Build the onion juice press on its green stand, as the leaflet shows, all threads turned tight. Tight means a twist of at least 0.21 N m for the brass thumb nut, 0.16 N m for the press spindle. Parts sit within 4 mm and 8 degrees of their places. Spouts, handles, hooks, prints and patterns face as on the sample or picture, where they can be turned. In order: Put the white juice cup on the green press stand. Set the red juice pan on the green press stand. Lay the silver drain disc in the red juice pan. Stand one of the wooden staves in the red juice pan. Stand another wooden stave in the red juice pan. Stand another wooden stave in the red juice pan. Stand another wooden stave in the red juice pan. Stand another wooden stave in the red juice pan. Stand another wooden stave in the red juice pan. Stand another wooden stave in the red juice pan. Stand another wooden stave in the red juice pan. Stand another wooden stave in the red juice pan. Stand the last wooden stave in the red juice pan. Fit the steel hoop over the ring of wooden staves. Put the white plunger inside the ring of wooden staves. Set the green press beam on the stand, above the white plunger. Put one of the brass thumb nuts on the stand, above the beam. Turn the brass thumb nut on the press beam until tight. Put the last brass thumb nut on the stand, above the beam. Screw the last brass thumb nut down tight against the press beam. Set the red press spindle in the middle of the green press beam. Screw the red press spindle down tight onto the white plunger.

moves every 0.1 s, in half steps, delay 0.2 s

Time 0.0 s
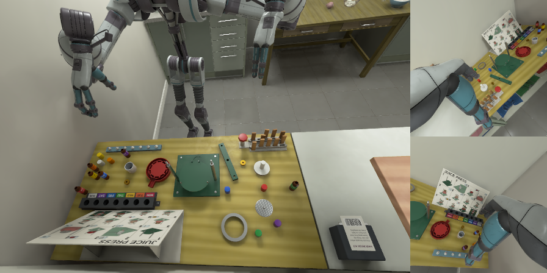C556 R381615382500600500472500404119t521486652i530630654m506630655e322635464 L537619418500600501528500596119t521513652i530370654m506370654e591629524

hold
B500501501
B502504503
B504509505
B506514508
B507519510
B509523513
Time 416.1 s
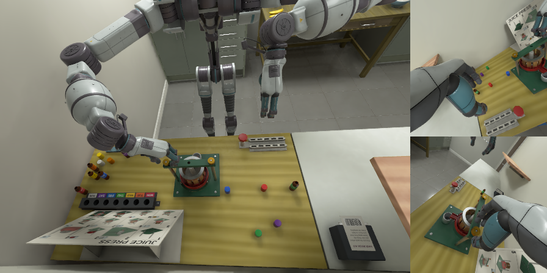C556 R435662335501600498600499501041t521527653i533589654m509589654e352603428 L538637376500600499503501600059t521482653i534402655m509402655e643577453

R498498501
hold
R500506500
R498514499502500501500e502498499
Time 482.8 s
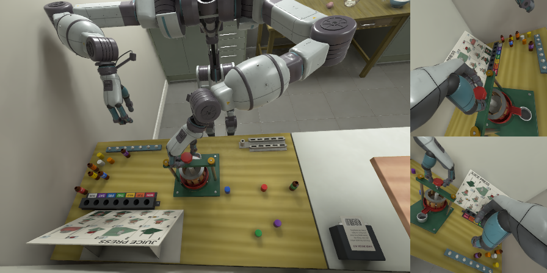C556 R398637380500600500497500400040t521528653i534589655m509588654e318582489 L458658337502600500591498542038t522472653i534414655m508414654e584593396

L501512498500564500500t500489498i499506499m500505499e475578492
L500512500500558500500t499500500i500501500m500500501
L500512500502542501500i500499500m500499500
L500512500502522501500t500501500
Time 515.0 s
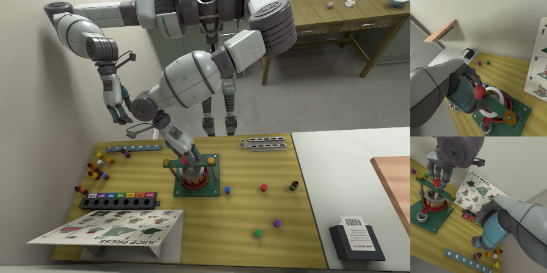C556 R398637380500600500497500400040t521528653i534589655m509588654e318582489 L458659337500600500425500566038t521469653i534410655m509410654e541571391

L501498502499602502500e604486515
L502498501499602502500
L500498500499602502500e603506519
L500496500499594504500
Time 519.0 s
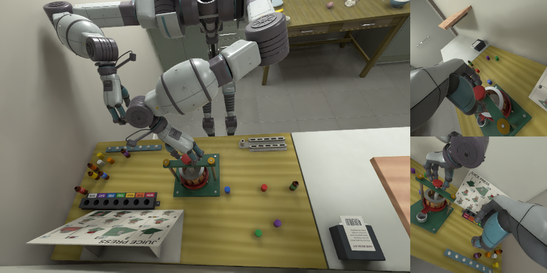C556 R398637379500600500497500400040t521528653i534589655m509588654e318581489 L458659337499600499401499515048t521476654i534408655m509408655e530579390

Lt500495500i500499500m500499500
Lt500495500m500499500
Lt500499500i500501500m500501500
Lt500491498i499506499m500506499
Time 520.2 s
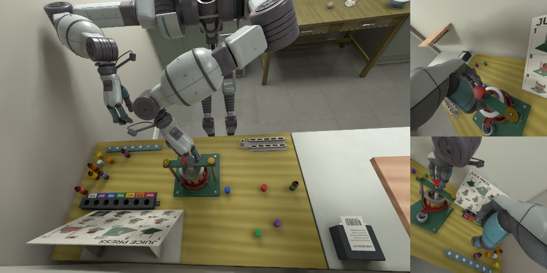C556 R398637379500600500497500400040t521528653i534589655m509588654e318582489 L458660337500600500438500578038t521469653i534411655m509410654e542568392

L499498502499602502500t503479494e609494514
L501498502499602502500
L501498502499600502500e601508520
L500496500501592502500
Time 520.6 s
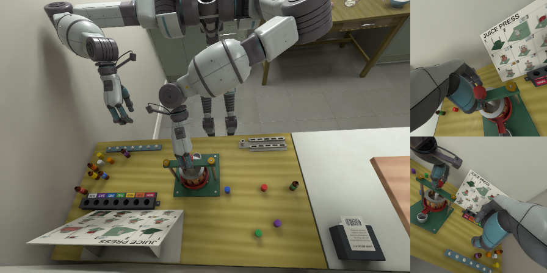C556 R398637379500600500497500400040t521528653i534589655m509588654e318582489 L459660338501600500509500600038t520469653i534411655m509410654e564567394

L500496500501582502500e564514515
L500496500501572504500
L499496502501564502500
L499496502499558502500t504478494e524518503
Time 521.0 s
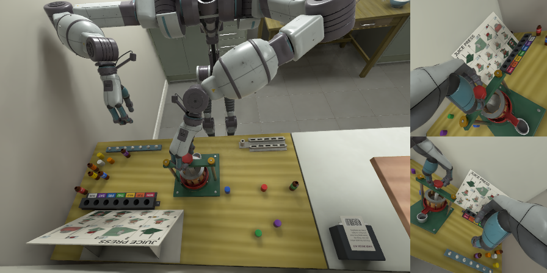C556 R398637379500600500497500400040t521528653i534589655m509588654e318582489 L459660337500600500563500578038t521469653i534411655m509411654e578570397

L498496501499556502500
L498496501499554502500
L498496499500554500500e517588493
L499498502500556500500e511616491
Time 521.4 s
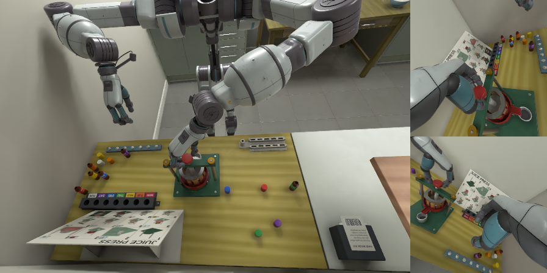C556 R398637379500600500497500400040t521528653i534589655m509588654e318582489 L459660337500600500586500550038t521469653i534412655m509411654e582577397

L499498502502558501500t502483496i499509498m500508498e497618491
L500498500502558501500t501494499i500503499m500503499
L499498502500556500500t499500500i500499500m500499500
L499498504501536498500t499501500
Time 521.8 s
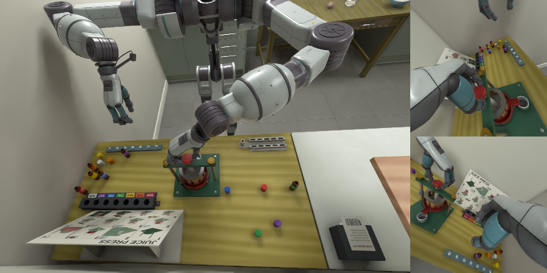C556 R398637379500600500497500400040t521528653i534589655m509588654e318582489 L459660337499600500600501506039t522470653i534411655m509411655e582599395

L499500502501508498500i500499500m500499500
L501502502502476499500t500500499i500499500m500499500
L501502502502452499500t500502500i500497500m500497500
L501500502500442500500t500507500i500494500m500493500e530452511
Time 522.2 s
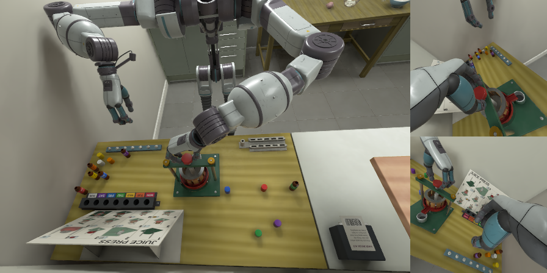C556 R398637379500600500497500400040t521528653i534589655m509588654e318582489 L459660337499600501600500508043t521472653i534410655m509409655e580601395

L499500502500440500500t500510500i500493500m500491500
L497498503500440500500t500507500m500495500
L499502504500438500500m500499500e507468504
L499500502500438500500e506504502
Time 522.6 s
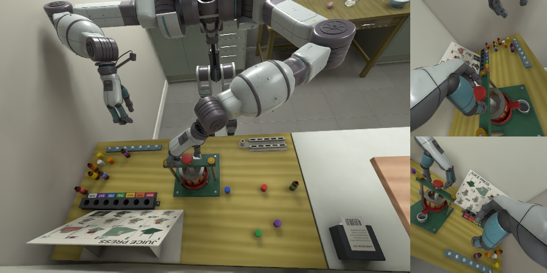C556 R398637379500600500497500400040t521528653i534589655m509588654e318581489 L459660338500600501589500545058t521481653i534403655m509401655e585591397

L500500500500436500500
L501500498498432499500
L498498499498426499500
L496500501499418498500
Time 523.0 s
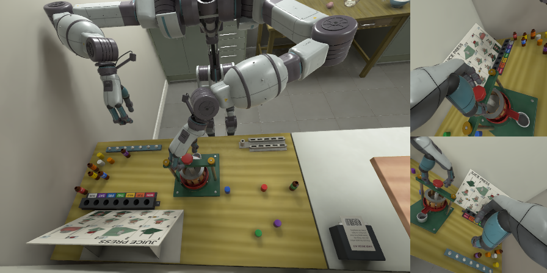C556 R398637379500600500497500400040t521528653i534589655m509588654e318581489 L459660337499600501553500585059t521482653i534402655m509402655e584590396

L494500500501408498500e428492476
L496500499501402498500
L496502499501398496500e399496476
L498500499501396496500
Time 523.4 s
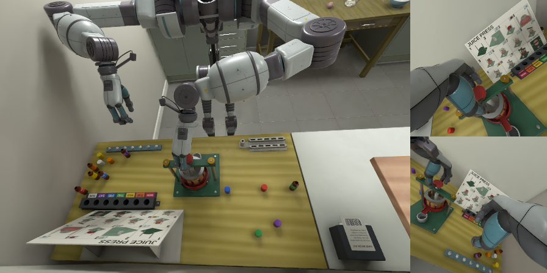C556 R398637379500600500497500400040t521528653i534589655m509588654e318582489 L458660338497600501488499599059t521482653i534402655m509402655e571590392

L498498499499396496500e386508482
L498502499502396494500t500498500i499502500m500502500e382486489
L496502499504396495500t500494500i499505500m500505500e377444498
L498498499502398494500i500505500m500505500e378422509
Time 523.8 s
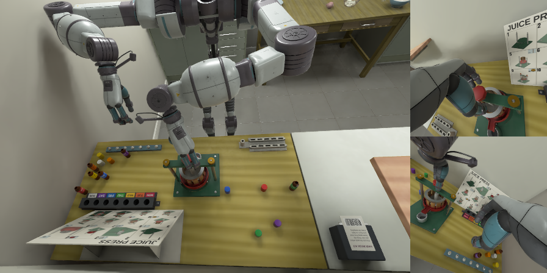C556 R398637379500600500497500400040t521528653i534589655m509588654e318582489 L458660337497600500428498570058t521481653i534403655m509402655e549590388

L500498500501412496500t500496500i500505500m501505500e400444512
L500496500501430496500t500497500i500505500m501505500
L502498501502458499500t500497500i500506500m500501500e462504501
Lt500497500i500500499
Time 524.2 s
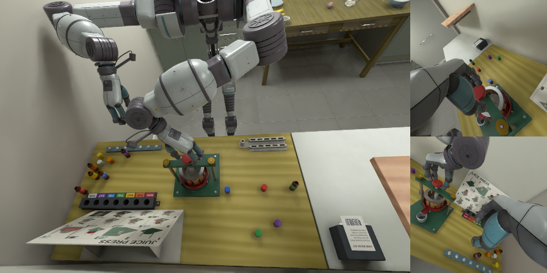C556 R398637380500600500497500400040t521528653i534589655m509588654e318581489 L458660337499600499400499508046t521475653i534409655m509408655e530580390

L500498500t500496500
Li500498500
Lt500496500
Lt500496500
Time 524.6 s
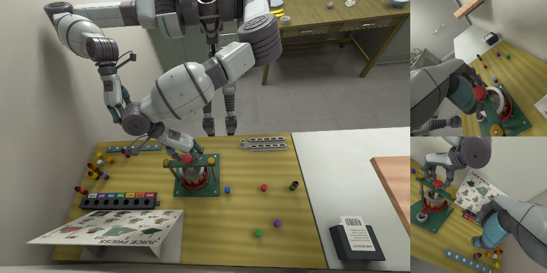C556 R398637379500600500497500400040t521528653i534589655m509588654e318582489 L458660337499600500400499506043t522472653i534408654m509408655e528580390

L500502500500512500500e499482504
L500502500500536500500i500503499m500503499e510456507
L499498502500562500500t501490498i499507499m500507498
L501500504500584500500t501481495i499511498m500511497
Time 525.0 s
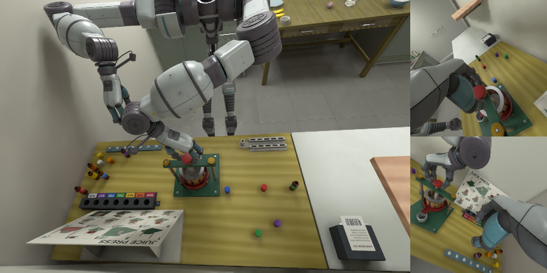C556 R398637379500600500497500400040t521528653i534589655m509588654e318581489 L458660337500600500403500524041t522470653i534409654m509408655e529575391

L501498502498598501500t501479494i499511498m500512497
L501498502498602501500t501478494i499511498m500512497
L501498502499602502500e601478510
L502496501499604502500
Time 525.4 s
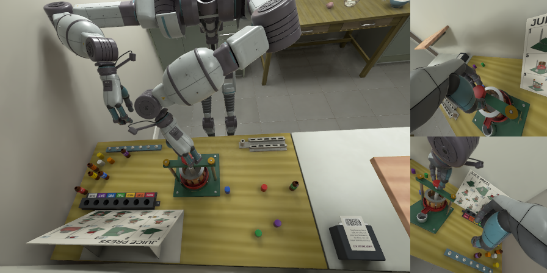C556 R398637379500600500497500400040t521528653i534589655m509588654e318582489 L458660337500600500434500576038t522468653i534410654m509409654e544569392

L502496501499604502500e610494515
L502498501499604504500e607502518
L502496501499598504500
L502496499499588504500e578516517
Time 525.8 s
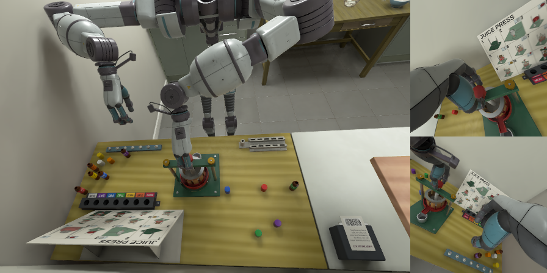C556 R398637379500600500497500400040t521528653i534589655m509588654e318582489 L459660338501600500505500600038t521468653i534411654m509409654e565567394

L501496498501580502500
L500496500501570502500
L499496498501560504500e534518506
L499496498499556504500
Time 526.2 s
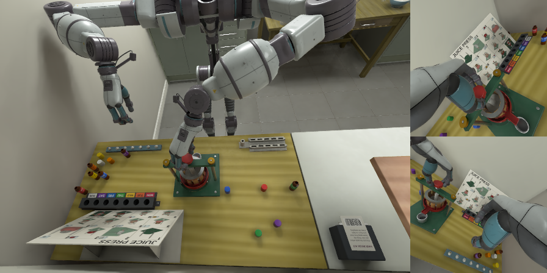C556 R398637379500600500497500400040t521528653i534589655m509588654e318581489 L459660338501600500561499579038t521468653i534411654m509409655e578570397

L498496499499556502500
L498496499499556502500e518564495
L499496498499556502500e517596491
L499498498502556501500e507618490
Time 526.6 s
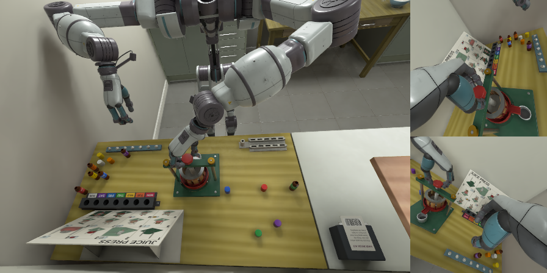C556 R398637379500600500497500400040t521528653i534589655m509588654e318582489 L459660337500600500590500543038t522469653i534411654m509410655e583579397

L500498500502556501500t501486497i499506499m500507498e493612489
L498498499500558500500t500498500i500501500m500501500
L498498499500552500500t499500500i500499500m500499500
Lt499500500
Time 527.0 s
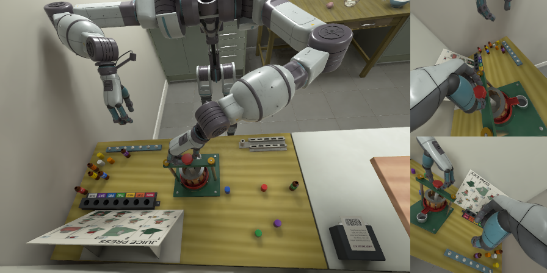C556 R398637379500600500497500400040t521528653i534589655m509588654e318582489 L459660337499600499600501503040t522471654i534411654m509410655e582600395

L500500500502498499500t499500500i500499500m500498500
L499502502502468499500t499500499i500498500
L499502502500448500500t500503499i500496500m500496500e530460511
L501500502500440500500t500509499i500492500m500493500
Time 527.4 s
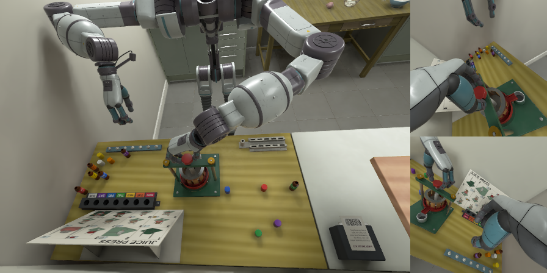C556 R398637379500600500497500400040t521528653i534589655m509588654e318582489 L459660337500600501600500506043t521472654i534410654m509408655e581601395

L499496504500440500500t500511500i500493500
L499500504500440500500t500507500i499496500
L499500502500438500500t500502500i499500500m500500499e507478504
L500500500500436500500e502510499
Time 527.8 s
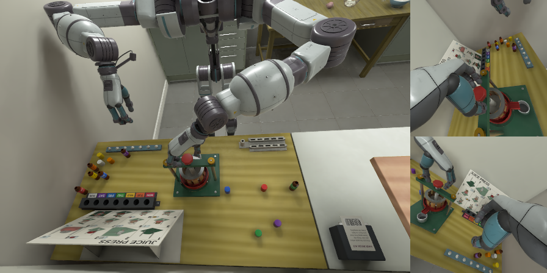C556 R398637380500600500497500400040t521528653i534589655m509588654e318581489 L459660338500600501585500553060t521482653i534402654m509401655e585590397

L498502499500434500500m500501500
L498502499498430499500
L498496499498424499500
L497500503501416498500e444490483
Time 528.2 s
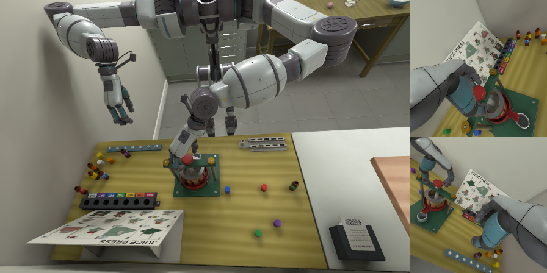C556 R398637379500600500497500400040t521528653i534589655m509588654e318582489 L459660337499600501549500587059t521482653i533403654m509402655e583590396

L496500501501406498500
L494498498499400498500e405490475
L496504499501396496500
L496502499501396496500e387506478
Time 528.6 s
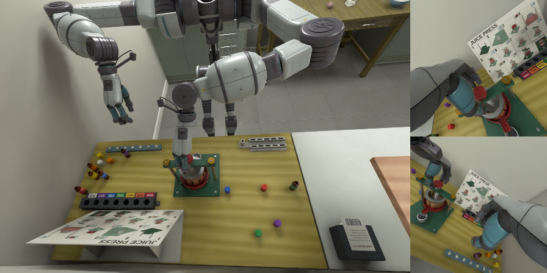C556 R398637380500600500497500400040t521528653i534589655m509588654e318581489 L458660338497600501491499600059t521482653i533403654m509402655e569589392

L498502499502396494500e386508484
L498500499502396494500t500498500i500502500m500503500e383474492
L498500501503396497500t500495500i500505500m500505500e378434503
L498496499501402496500m500505500e386428511
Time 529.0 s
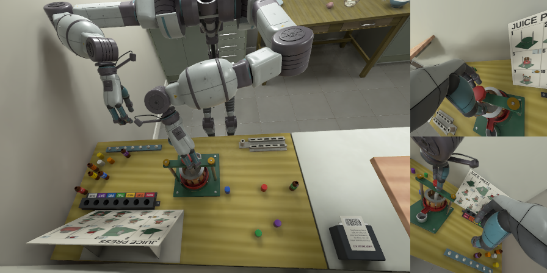C556 R398637379500600500497500400040t521528653i534589655m509588654e318582489 L458661337498600500418498558057t521481653i533404654m509404655e547589388

L500494500501418496500t500496500i500505500m500505500e409456510
L500500500503438497500t500497500i500505500m500505500
L502502499502466499500t500497500i501500500m500501500
L500498500502490499500t500497500i500499500e487498502
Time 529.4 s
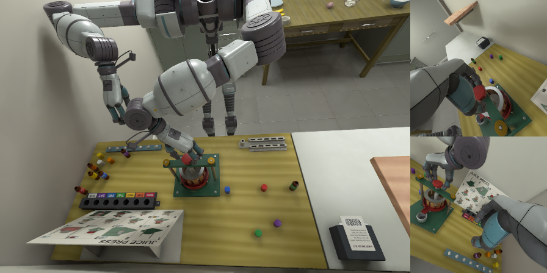C556 R398637380500600500497500400040t521528653i534589655m509588654e318582489 L458660337499600499400499510047t521476653i534409655m509409655e529580390

Lt500497500
Lt500497500m500499500
Lt500497500
Lt500497500
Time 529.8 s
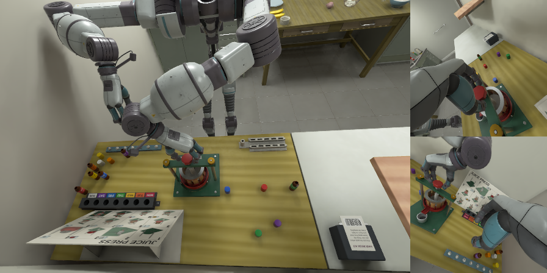C556 R398637379500600500497500400040t521528653i534589655m509588654e318581489 L458660337499600500400499505044t522473653i534408655m509408655e527580390

L501500498500508500500t500497500e502488501
L500500500500530500500t500497500e508456507
L499498502500556500500t500501500m500501499
L501496502498582501500t500492498i500505499m500506498
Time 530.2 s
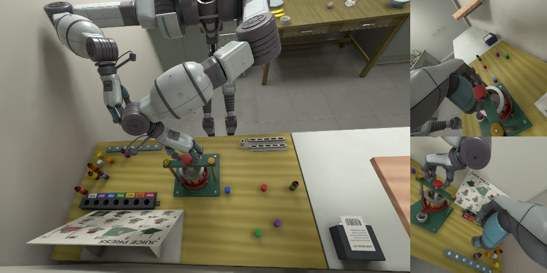C556 R398637379500600500497500400040t521528653i534589655m509588654e318582489 L458660337500600500402500520042t522470653i534407655m509408655e528576390

L503502503499596502500t501484496i499509498m500510497
L501500502499602502500t502479495i499511498m500512497
L502498501499602502500t501480495e600476509
L502498501498604501500t501480495
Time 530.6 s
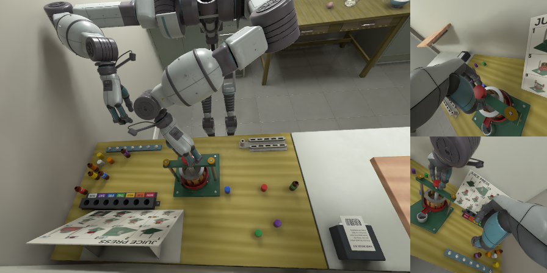C556 R398637379500600500497500400040t521528653i534589655m509588654e318582489 L458660337500600501439500579038t522468652i534410654m509410654e543569391

L502498501498604501500e609492514
L502498501499602504500e607502518
L500498500501598504500
L500498500499590504500e581514516
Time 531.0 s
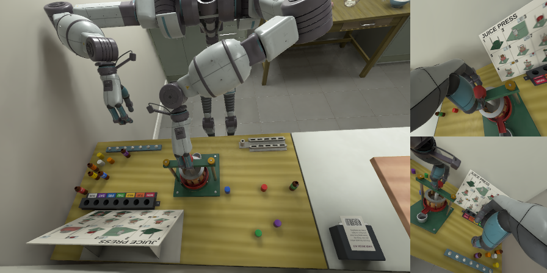C556 R398637380500600500497500400040t521528653i534589655m509588654e318582489 L459660338501600500501500600038t522468653i534410654m508410654e564567394

L500498500499582504500
L498498499499566502500
R496500501 L496500501500490500500t495481494i499510498
hold
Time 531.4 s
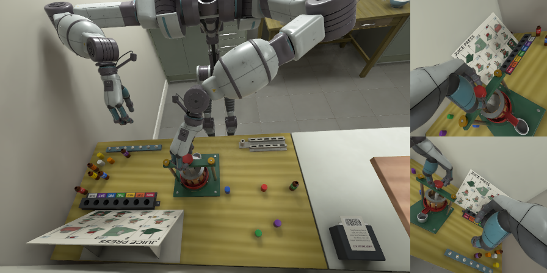C556 R398637379500600500497500400040t521528653i534589655m509588654e318582489 L459660338500600500557500582036t528467653i534411654m508411654e578570397

R498502501 L498502499
Li499506499m500512497
hold
hold
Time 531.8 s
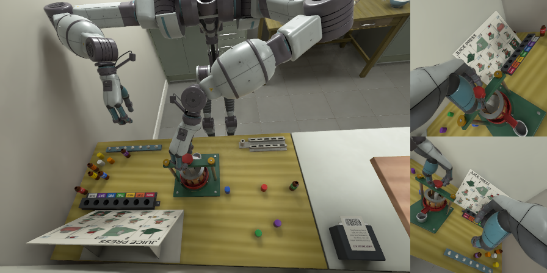C556 R398637380500600500497500400040t521528653i534589655m509588654e318582489 L458660338500600499544500590037t522468652i534412654m508409654e575570396

L503500497500508500500e503494503
L505500497502518499500
L506502495502526499500
L505502497502534501500
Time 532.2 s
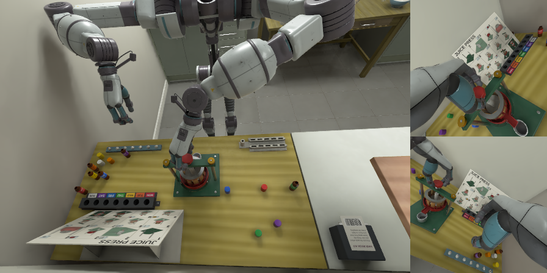C556 R398637380500600500497500400040t521528653i534589655m509588654e318582489 L458660338500600500549500587037t524468652i534412654m508410654e576569397

L504502499502538501500t494480494m501510497
L500500500500500500500
Lt490481494i499508498
L501500498
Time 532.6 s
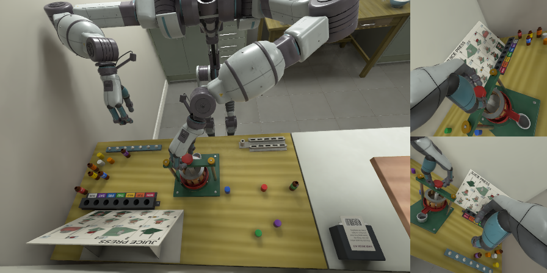C556 R398637379500600500497500400040t521528653i534589655m509588654e318582489 L459660338500600500561500579036t527467652i534411654m508410654e578571397

hold
hold
L503500497500504500500
L503500497500512500500t492481495i500507499m501511497
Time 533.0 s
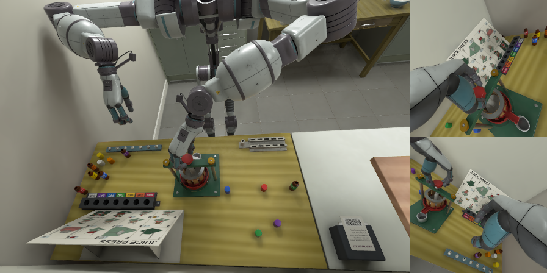C556 R398637380500600500497500400040t521528653i534589655m509588654e318582489 L459660338500600500558500581036t525468652i533412654m508410654e578570397

L504500495500518500500
L504500495500514500500
L506500495500508500500t490480494i499505499
hold
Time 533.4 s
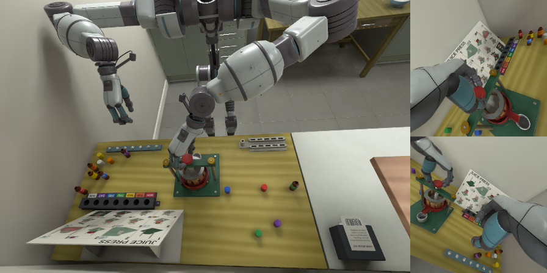C556 R398637380500600500497500400040t521528653i534589655m509588654e318582489 L458660338500600500565500576035t526467653i534413654m508410654e579571397

hold
L501500498500500500500t488481494
hold
hold
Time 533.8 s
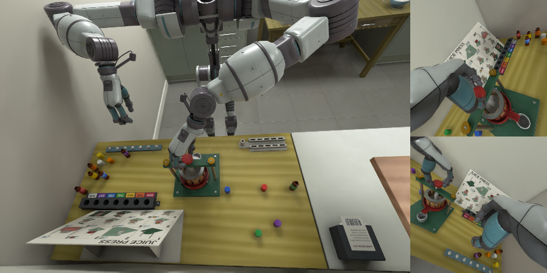C556 R398637380500600500497500400040t521528653i534589655m509588654e318582489 L458660338500600500565500576036t525467653i534413654m508410654e579571397

hold
L501500498500500500500
hold
hold
hold
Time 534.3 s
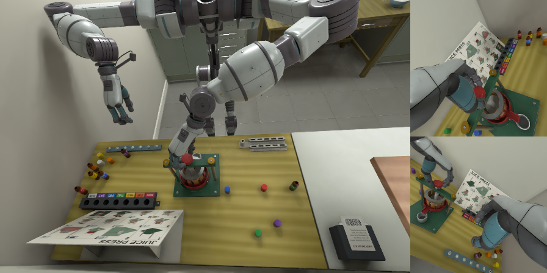C556 R398637380500600500497500400040t521528653i534589655m509588654e318582489 L458660338500600500564500577036t525467653i534413654m508410654e579571397

Lt492483495
Lt494492498i500502500m501505499
Lt499500500i500499500m500500501
Lt500501500m500499500
Li500499500
Lt499500500i500499500m500499500
Lt499501500i500498500m500498500
Lt498506500i500494500m500494500
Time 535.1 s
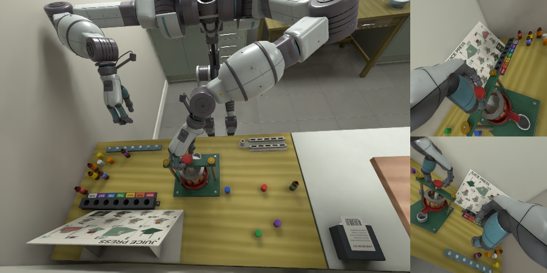C556 R398637379500600500497500400040t521528653i534589655m509588654e318582489 L458660338500600500564500577040t526470653i534411654m508408655e579571397

Lt497512500i500491500m500492500
Lt496512500i500494500m501495500
L499500502t498506500m501499500
Lm500502500
Lt499500500
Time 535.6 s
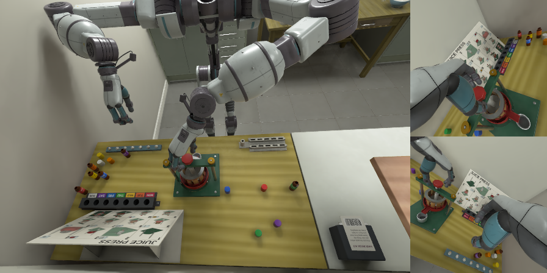C556 R398637379500600500497500400040t521528653i534589655m509588654e318582489 L459660338500600500564500576060t522482653i534403654m509401655e579571397

Lm500501500
hold
Li500499501
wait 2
L501488498500504500500
L504472495
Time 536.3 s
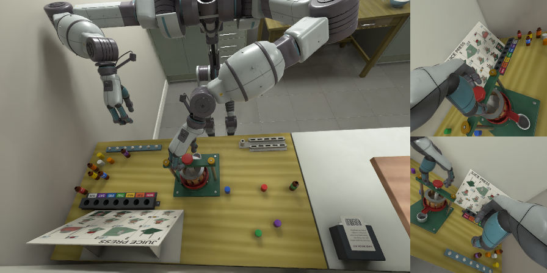C556 R398637379500600500497500400040t521528653i534589655m509588654e318582489 L458660338500600500565500576060t521482653i534402655m509402655e579571397

L520456504500498500500
L542452519501490498500e539464524
L569458534502484501500e560462537
L589470544502478501500e578470545
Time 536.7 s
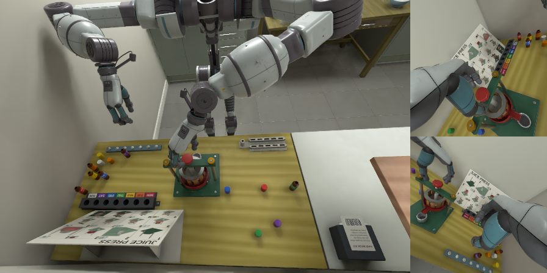C556 R398637379500600500497500400040t521528653i534589655m509588654e318582489 L463653339500600500563500577060t521482653i534402655m509402655e584567400

L603478548500476500500e587478551
L604486550501474498500e586486553
L603480548501474498500e584486559
L602482550502474499500e581490562
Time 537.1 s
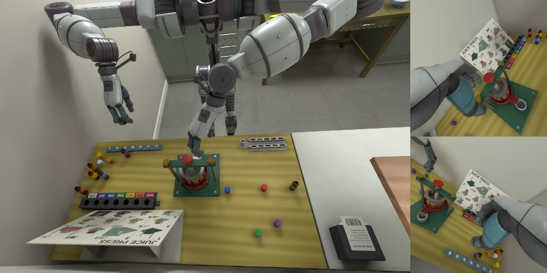C556 R398637380500600500497500400040t521528653i534589655m509588654e318582489 L483647349499600499549501587060t521482653i534402655m509402655e602562411

L602482550502474499500e580494566
L602480550502474499500e577494569
L602484550502474499500e576498573
L604486548502474499500e573504576
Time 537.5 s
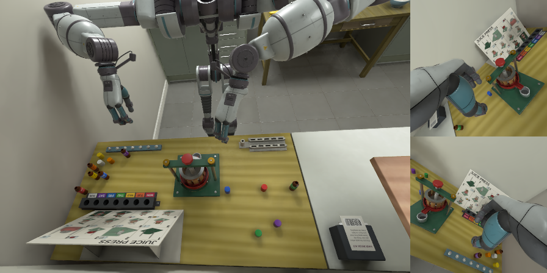C556 R398637379500600500497500400040t521528653i534589655m509588654e318582489 L505642360499600500531501595060t521482653i534402655m509402655e620561426

L599480545501476498500
L591486544501476498500
L576486538501480498500
L564488530502484499500e538510555
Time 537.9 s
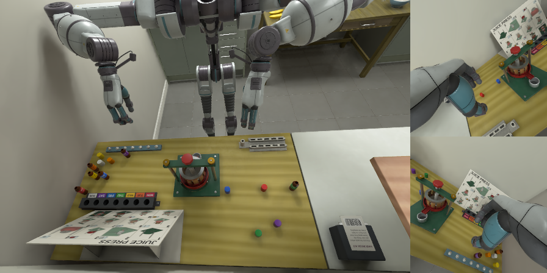C556 R398637380500600500497500400040t521528653i534589655m509588654e318582489 L526639370499600499513501599060t521482653i534402655m509402655e635564442

L550492521503488497500
L535494515501490496500
L520498508501494498500
L508498502
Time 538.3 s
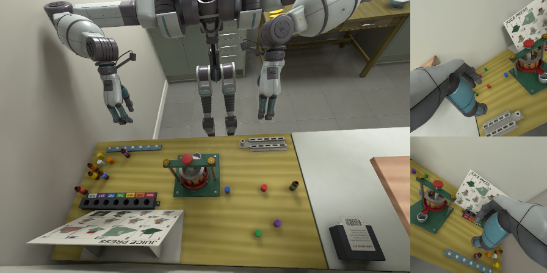C556 R398637380500600500497500400040t521528653i534589655m509588654e318582489 L538637375500600500503500600060t521482653i534402655m509402655e642566452

L502500501
hold
hold
hold
hold
